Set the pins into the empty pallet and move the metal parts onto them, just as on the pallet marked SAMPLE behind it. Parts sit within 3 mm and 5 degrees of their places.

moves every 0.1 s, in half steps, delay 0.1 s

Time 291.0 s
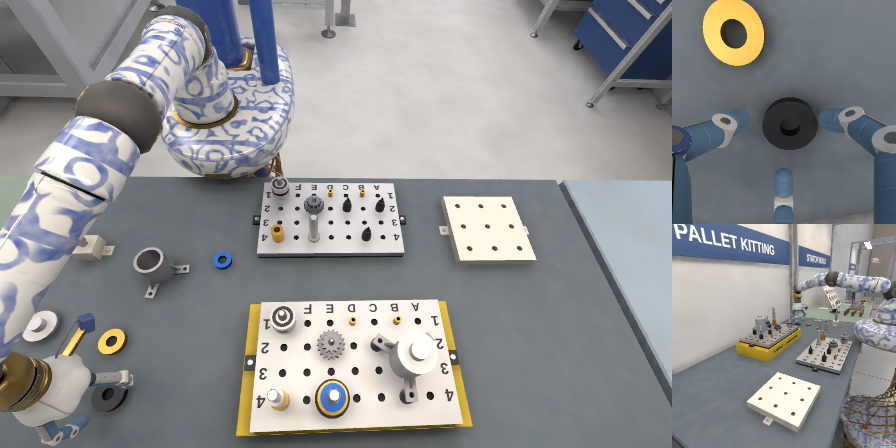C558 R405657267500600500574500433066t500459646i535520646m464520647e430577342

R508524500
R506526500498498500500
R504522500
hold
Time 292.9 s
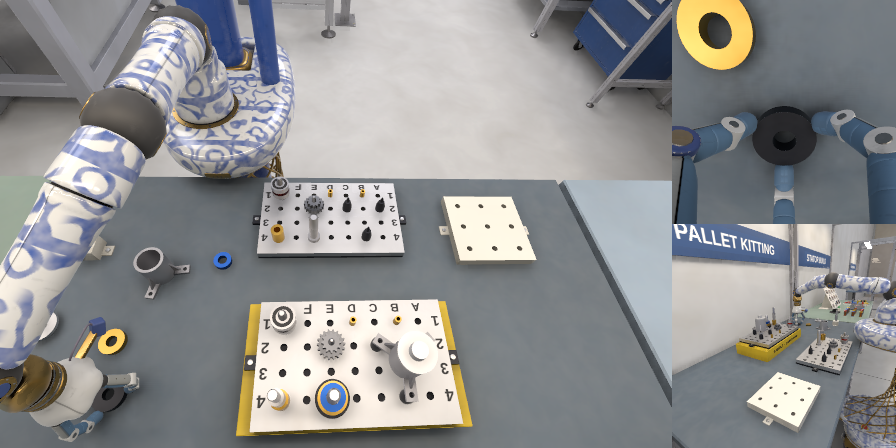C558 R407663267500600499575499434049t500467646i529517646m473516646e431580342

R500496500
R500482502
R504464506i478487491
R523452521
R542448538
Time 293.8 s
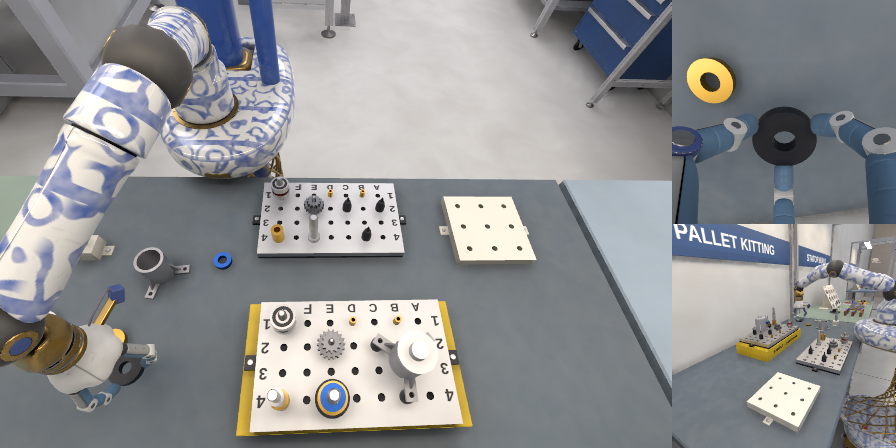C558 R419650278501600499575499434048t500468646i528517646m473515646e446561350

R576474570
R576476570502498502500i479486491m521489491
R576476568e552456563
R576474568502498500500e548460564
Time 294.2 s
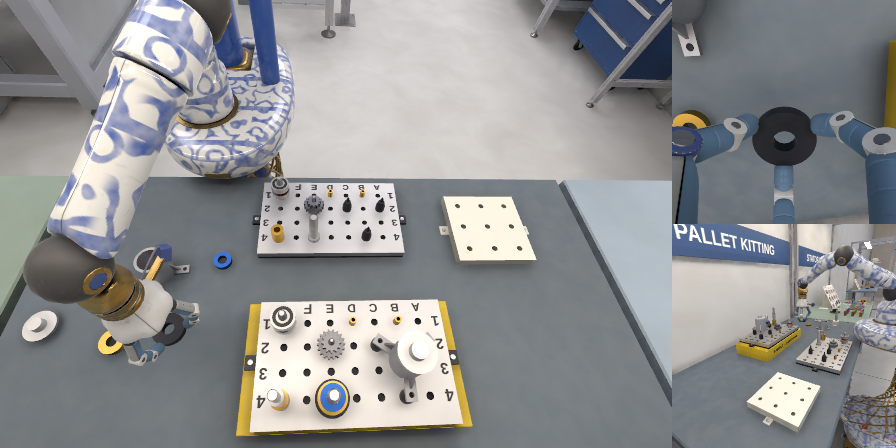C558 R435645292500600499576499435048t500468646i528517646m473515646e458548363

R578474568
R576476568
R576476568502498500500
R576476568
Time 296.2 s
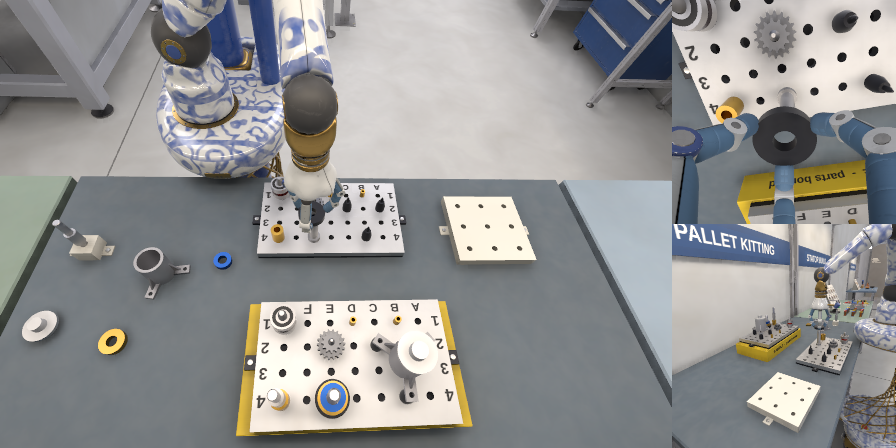C558 R494634345500600500578499437048t500468646i529517646m473516646e476529413

hold
R502502502502500500500
R506508504
R504508502502500500500
R502504502
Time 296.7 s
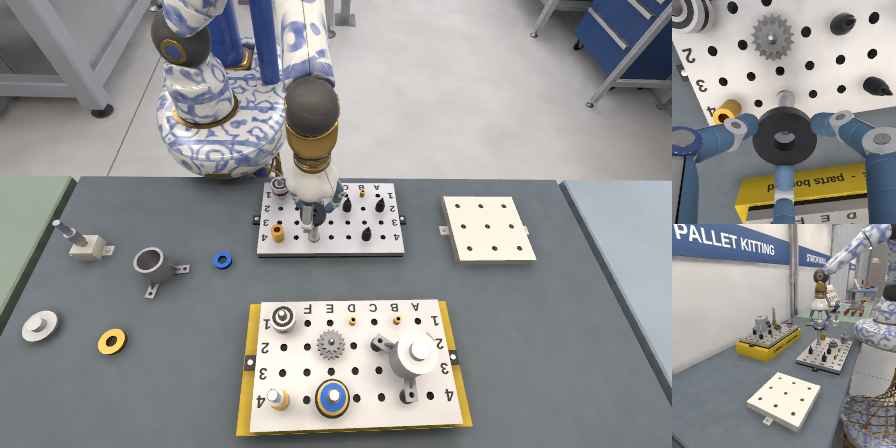C558 R495635346500600501578500437048t500468646i529517646m473516646e476529412

R500504500
R500506500
R500508500
R498510500
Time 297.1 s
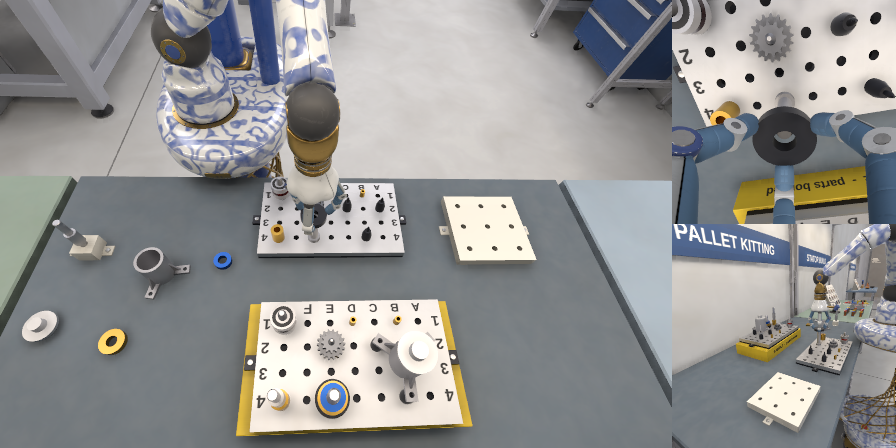C558 R495636346500600501578500437048t500468646i529517646m473516646e477530411

R498518500
R500526500
R500536502
R500544502
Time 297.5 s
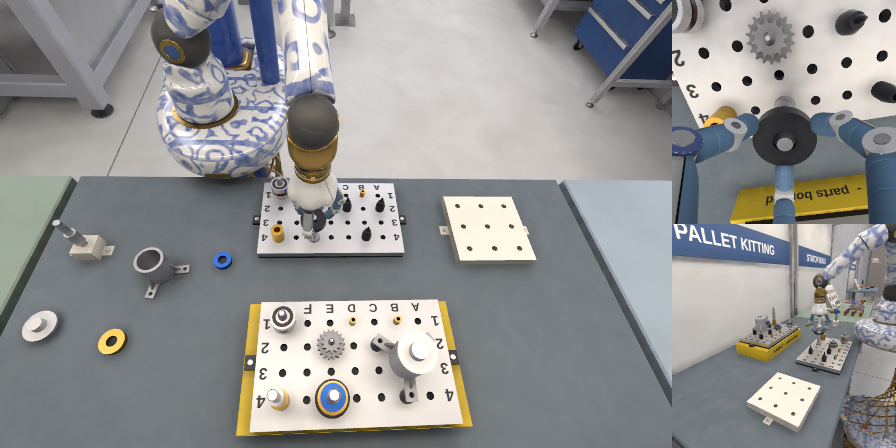C558 R495641346500600501578500437048t500468646i529517646m473516646e479532410

R498546500e521522487
R498542500
R500534500
R498524500
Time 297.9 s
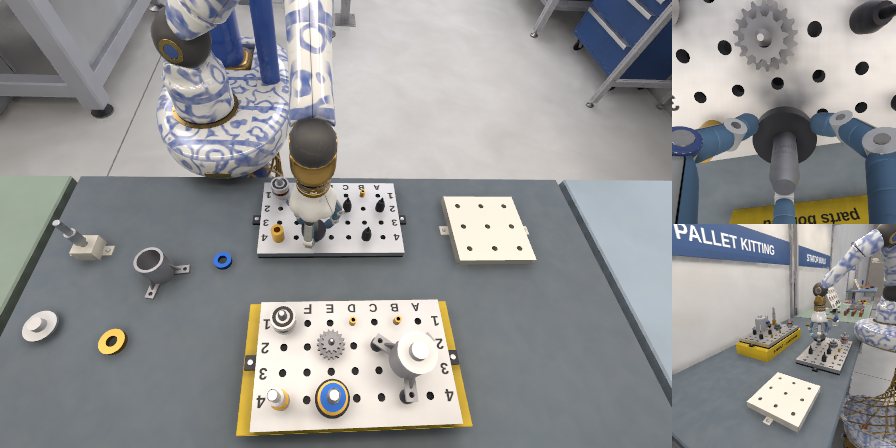C558 R495651346500600501578501437048t500468646i529517646m473516646e483536407

R500516500
R500508500
hold
hold
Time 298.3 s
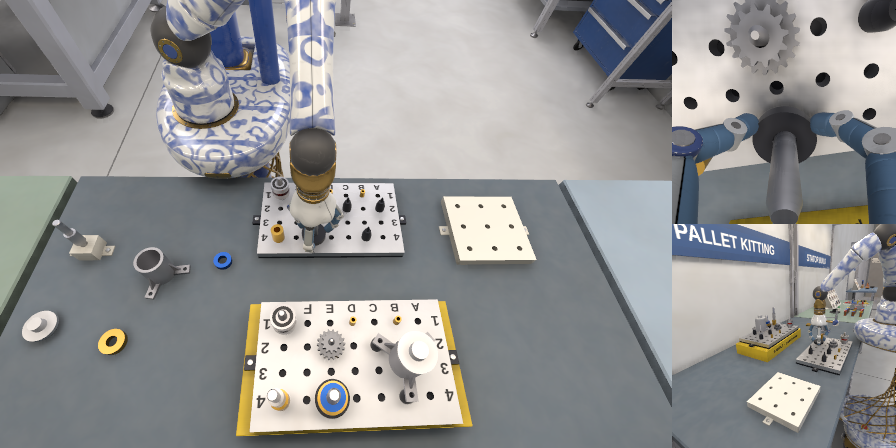C558 R495655346500600501578500437048t500468646i529517646m473516646e484538405

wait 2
R500500502t500513496i484489494m515491494
Rt500505499i494496499m505497499
R500498500t500499500i501500500m499500500
Rt500499500i501501500m499501500
Rt500498500i501501500m499501500
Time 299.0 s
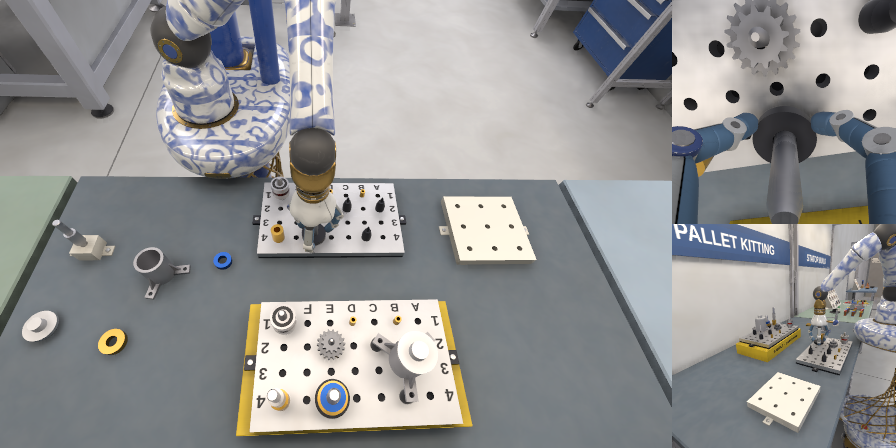C558 R495655346501600501578500437050t500467647i530517647m472516647e484538405

Rt500498500i501501500m498501500
Rt500495500i504503500m495503500
Rt500494500i505503500m494503500
Rm495503500
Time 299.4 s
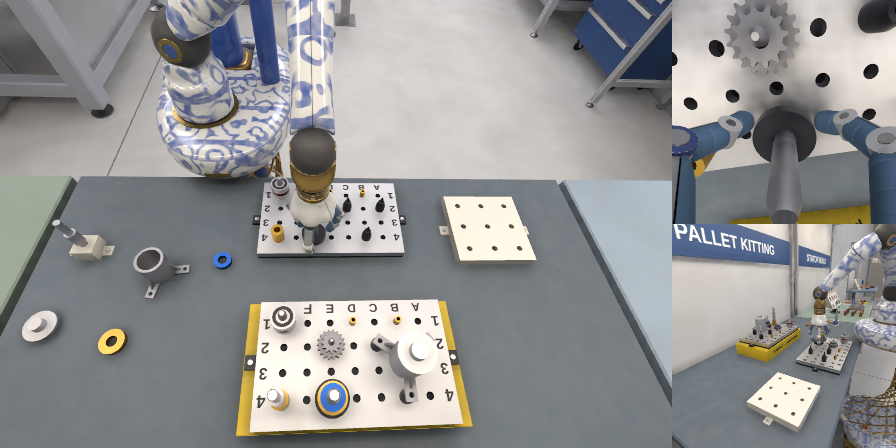C558 R495655346501600501578500437058t500462647i533519647m469518647e484538405

hold
hold
hold
R498484500
R498464498
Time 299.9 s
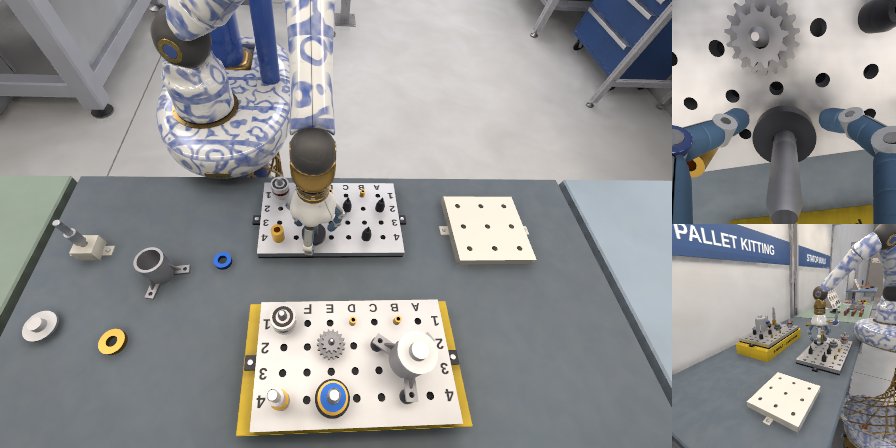C558 R495655346501600501578500437066t500459647i536521647m465520647e484538405

R494436496
R485416491e467464526
R469412482e463464518
R452418473e458466504
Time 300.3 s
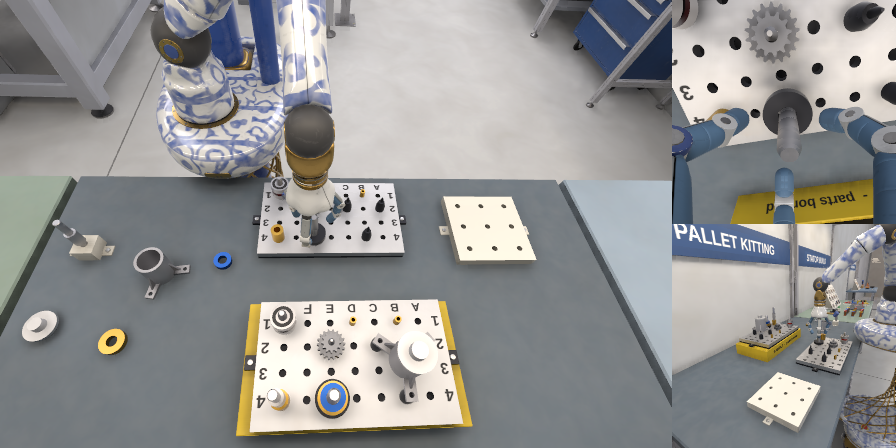C558 R493642345501600501578500437066t500459647i536521647m465520647e479532409

R434434460e459474488
R419452450500498500500e467484474
R411472445
R407488445500498502500
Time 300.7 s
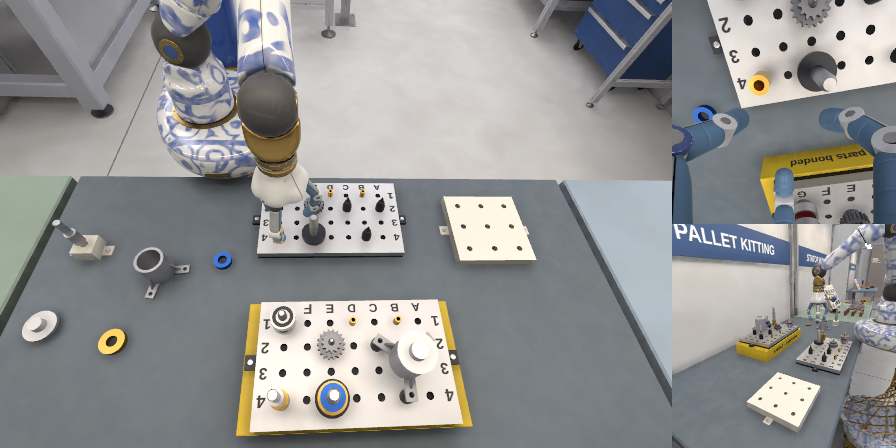C558 R479627337501600501578499438066t500459647i536521647m465520647e470526407

R405496445500498502500
R405498445e483510447
R405500445500498500500e485514445
R407500443
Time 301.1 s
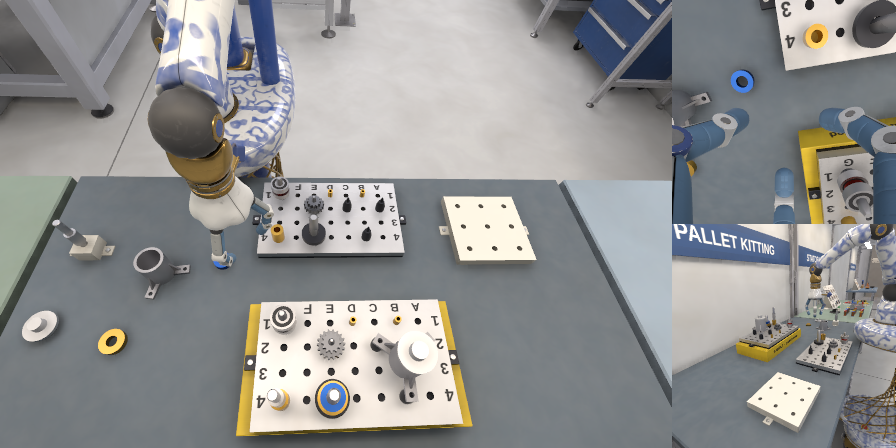C558 R459626324501600501579500439066t500459647i536521647m465520647e465526396

R405500443498498502500
R405500443498498502500
R407500445
R407500445498498500500e467530438
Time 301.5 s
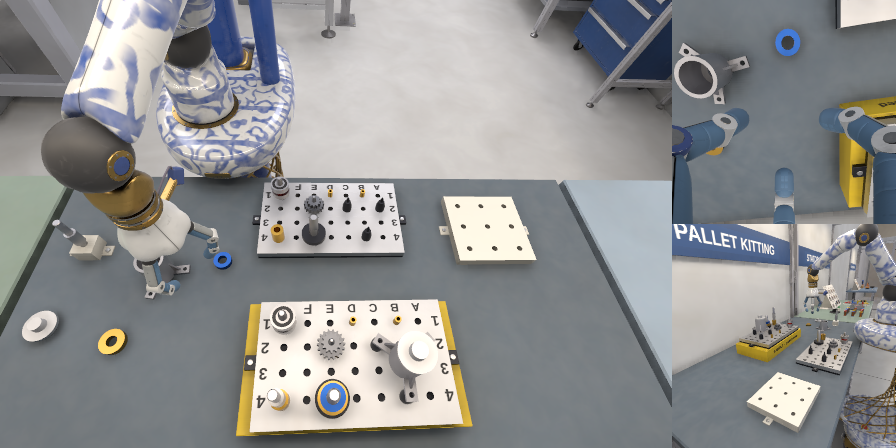C558 R438626312500600501580500440066t500459647i536521647m465520647e459530382

R405504443498498500500
R407512445
R411528449498498500500
R417544452
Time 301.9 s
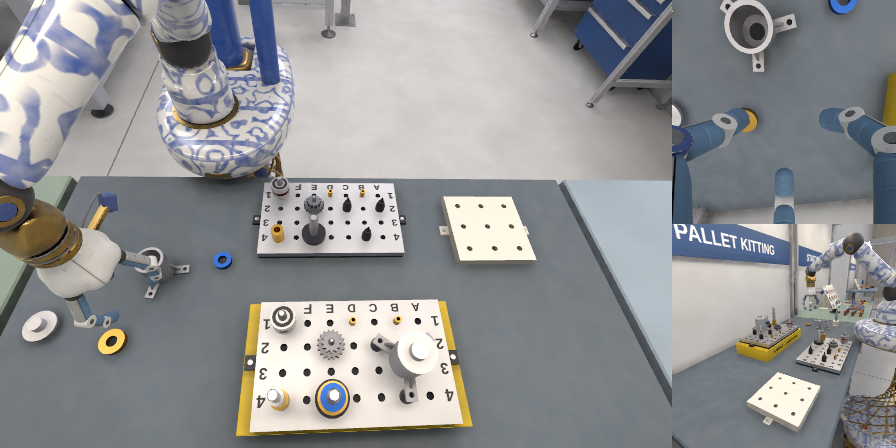C558 R418627300500600501581500441066t500459647i536521647m465520647e450537368

R434566462e465554444
R450584471e473558449
R469594482e482554459
R483592491498498502500
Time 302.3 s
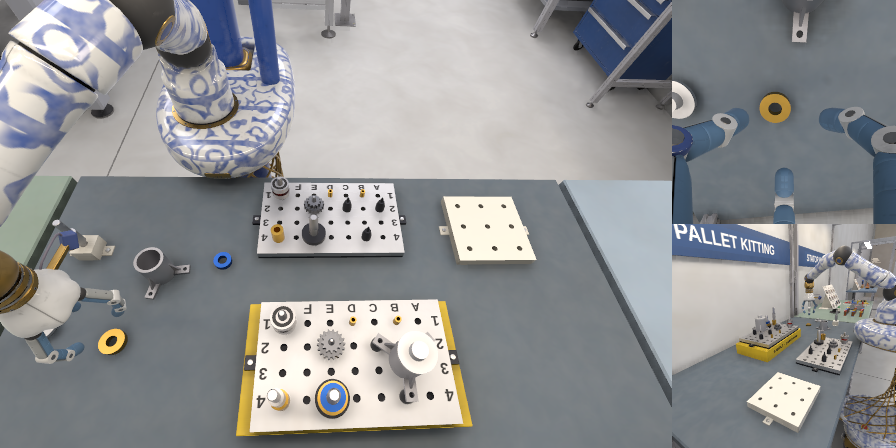C558 R403640291501600501581500442066t500459647i536521647m465521647e441549355

R494572496
R500548500498500500500
R502524502
hold
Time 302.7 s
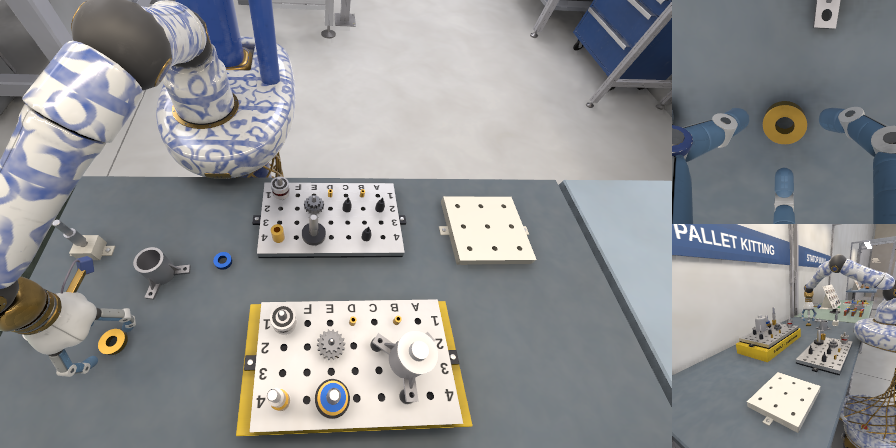C558 R400656289500600501582500443066t500459647i536521647m465521647e439557350

hold
hold
R500512496
R498526494
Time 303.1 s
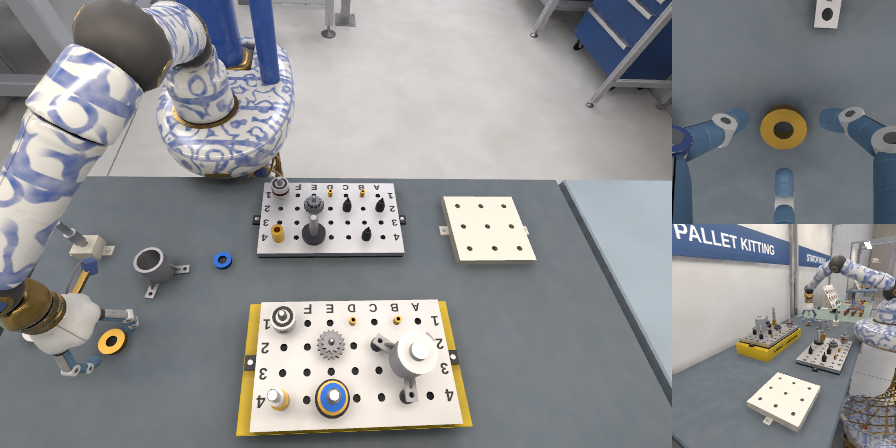C558 R400657290500600500582500442066t500459647i536521647m465521647e439558350

R498530496498500500500
R500522500
R500512502
hold
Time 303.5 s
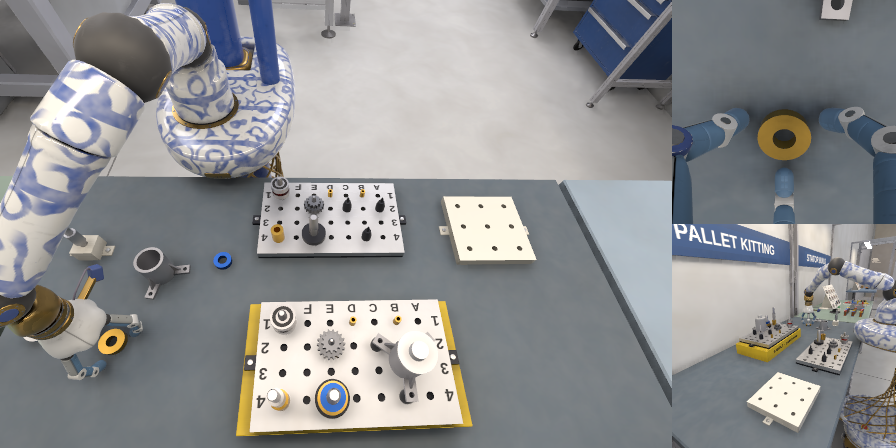C558 R400663289500600500582500442066t500459647i536521647m465521647e438561348

hold
R500498500
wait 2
Rt500505500i495497500m504497500
hold
Rt500505500m504497500
